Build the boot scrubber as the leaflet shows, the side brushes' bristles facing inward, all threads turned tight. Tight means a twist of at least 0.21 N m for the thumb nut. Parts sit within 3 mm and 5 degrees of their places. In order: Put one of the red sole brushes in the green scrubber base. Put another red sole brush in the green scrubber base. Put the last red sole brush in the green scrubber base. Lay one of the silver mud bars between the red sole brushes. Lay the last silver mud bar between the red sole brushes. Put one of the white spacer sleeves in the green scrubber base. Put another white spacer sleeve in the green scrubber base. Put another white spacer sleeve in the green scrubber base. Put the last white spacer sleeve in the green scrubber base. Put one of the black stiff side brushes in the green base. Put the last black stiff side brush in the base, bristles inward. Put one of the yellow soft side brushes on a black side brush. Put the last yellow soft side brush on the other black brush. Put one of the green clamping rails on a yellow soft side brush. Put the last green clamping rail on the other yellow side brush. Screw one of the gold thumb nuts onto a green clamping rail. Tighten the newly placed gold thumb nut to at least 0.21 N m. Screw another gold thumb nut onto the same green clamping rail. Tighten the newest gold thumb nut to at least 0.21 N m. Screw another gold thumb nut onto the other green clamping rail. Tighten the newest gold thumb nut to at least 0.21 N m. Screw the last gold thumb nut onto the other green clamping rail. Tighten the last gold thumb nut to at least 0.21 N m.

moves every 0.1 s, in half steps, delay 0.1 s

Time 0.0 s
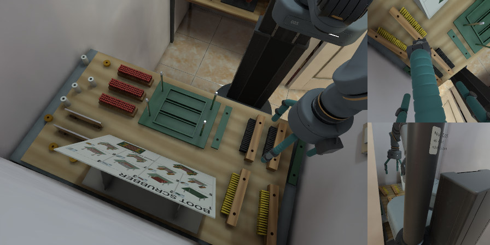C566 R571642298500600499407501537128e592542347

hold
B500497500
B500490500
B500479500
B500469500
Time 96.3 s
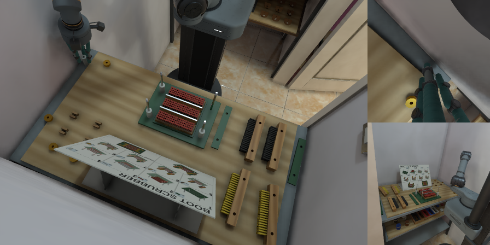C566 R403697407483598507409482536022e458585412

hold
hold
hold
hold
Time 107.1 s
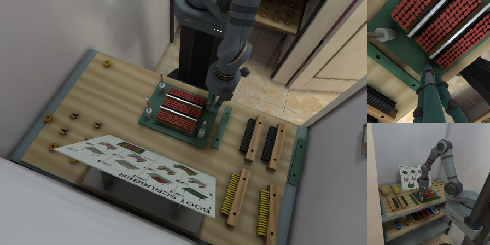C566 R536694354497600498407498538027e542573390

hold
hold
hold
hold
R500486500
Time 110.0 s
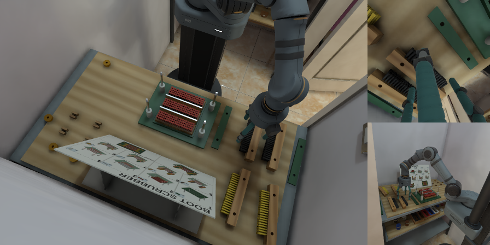C566 R570693327500600500407500537097e559586375

R504538500
R503534499e510520492
R500522500
R503508499
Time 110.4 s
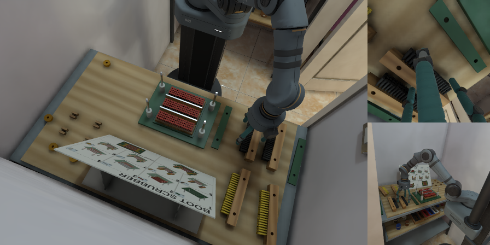C566 R570700328500600500407500538097e561590373

R503498499
hold
hold
R500500500500500500472
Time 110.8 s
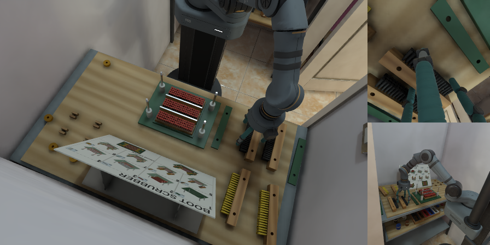C566 R571700328500600500407500538097e561590373

hold
R500500500
hold
hold
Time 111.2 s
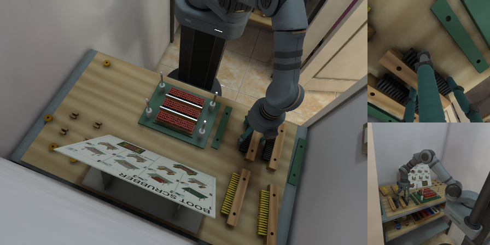C566 R571700328500600500407500538081e561590373

hold
hold
hold
hold
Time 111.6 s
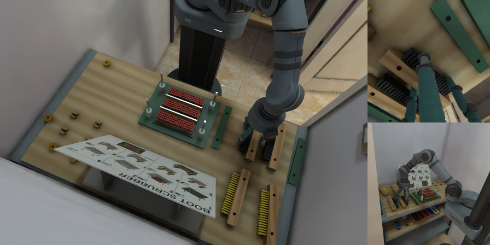C566 R571700328500600500407500538079e561590373

hold
R500488500
R500472500
R498446499
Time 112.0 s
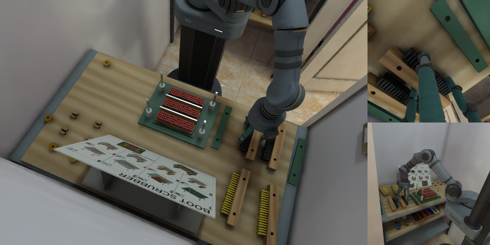C566 R571697327500600500407500537079e561589374

R494424501
R483410504
R470408509
R451416516502500501500
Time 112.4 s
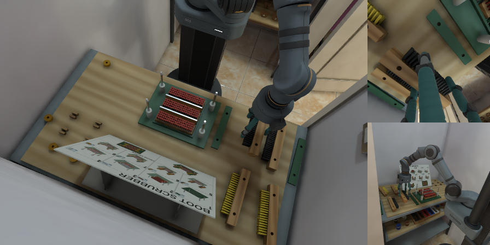C566 R568679329501600499407501537079e557580381

R433428523
R419446526
R411460531
R406470532
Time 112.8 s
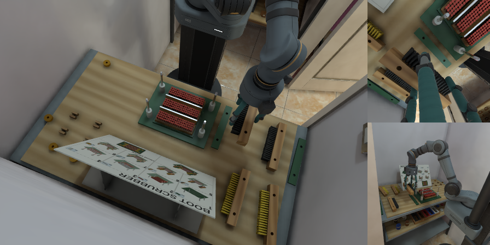C566 R551666334500600499407500537079e547572389

R406474532
R406474532
R407476531
R415486529
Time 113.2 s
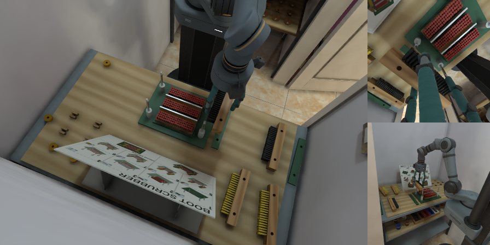C566 R530661341500600499407500537079e537568396

R430500524
R461514513
R488522504502500501500e500506488
R502516501
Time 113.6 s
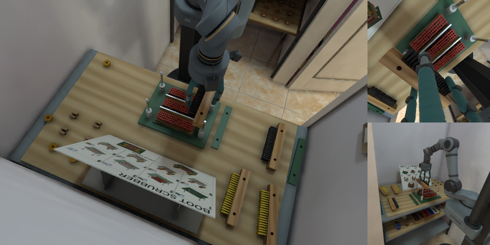C566 R520663344500600501407500537079e533567397

hold
hold
hold
R512498496
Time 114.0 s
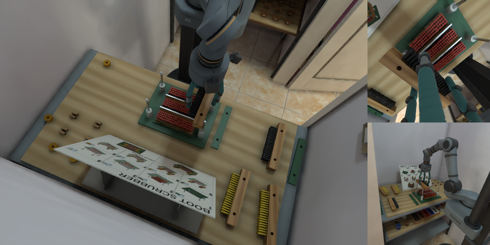C566 R520664344500600500407500537079e533567397

R522498492
R520500494
R512504496
R505504496
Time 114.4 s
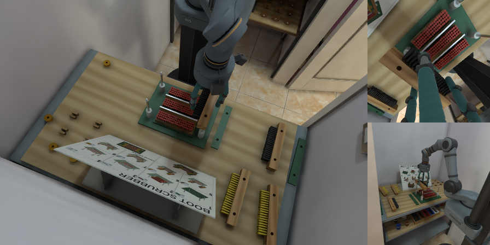C566 R524664343499600501407499537079e535568396

R501506498
R500510500
R502514501
R503516499
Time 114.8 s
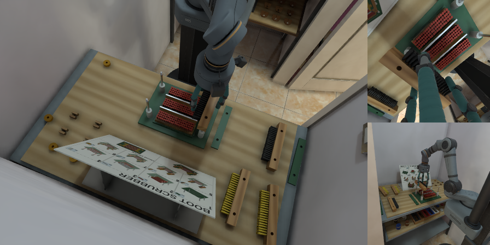C566 R525666343500600501407500537079e535568395

R503516499
R503512499
R501508498
R500504500
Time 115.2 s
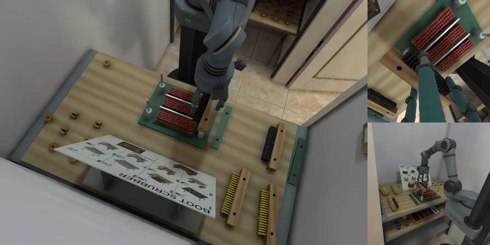C566 R525669343500600501407499537079e535569393

R496502502
R493502503
R493502503
R499504502
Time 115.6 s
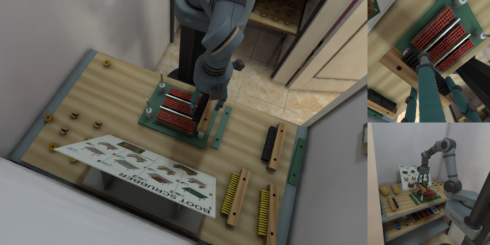C566 R524670343500600500407500537079e535569394

R500506500
hold
R500500500
hold
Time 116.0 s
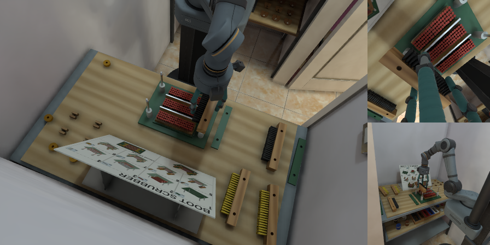C566 R524670343500600500407500537079e535569393

hold
R500510500
R500522500
R500536500
R502546501
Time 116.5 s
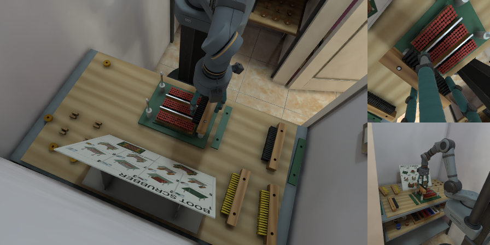C566 R524675343500600501407499537079e535570391

R502548501
R500544500
R500532500
R502520501
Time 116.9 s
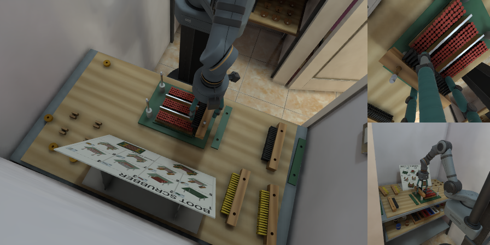C566 R524685343500600501407499538079e534573386

R500510500
R500502500500500500515
hold
R500502500
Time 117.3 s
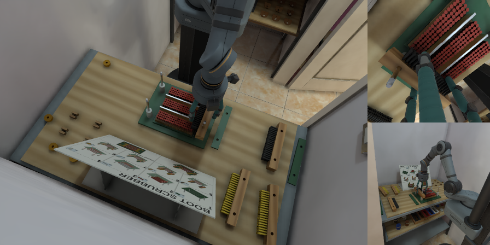C566 R525686343500600501407500538086e534574386

hold
hold
hold
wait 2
R500490500
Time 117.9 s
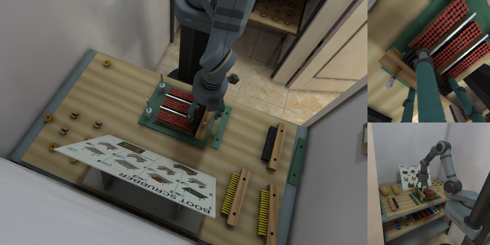C566 R525686343500600501407499538094e534574385

R498476499
R497460501
R495448504
R481436511
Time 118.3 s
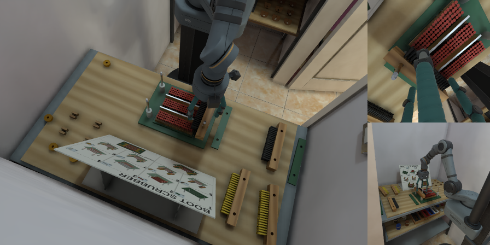C566 R524678343500600500407499537094e534571390

R465428518
R460432522
R463444521
R474460514
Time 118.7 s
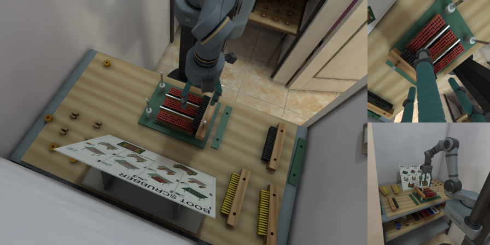C566 R515662348500600500407500537094e531566399

R485476509
hold
R499498502
R500500500
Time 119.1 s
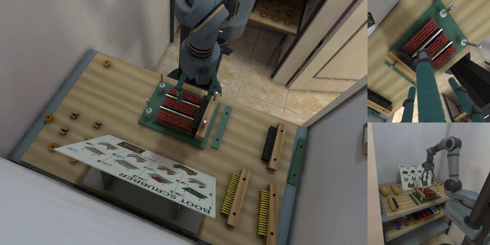C566 R514660349500600501407500537094e531566401

hold
hold
B500506500
B500516500
B500527500
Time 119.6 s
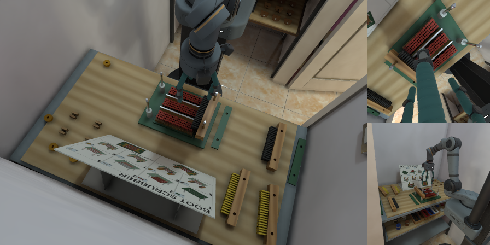C566 R516660348500600500407500537094e533566400

R507500497500500500500 B500538500
B500547500
B500554500
B500559500
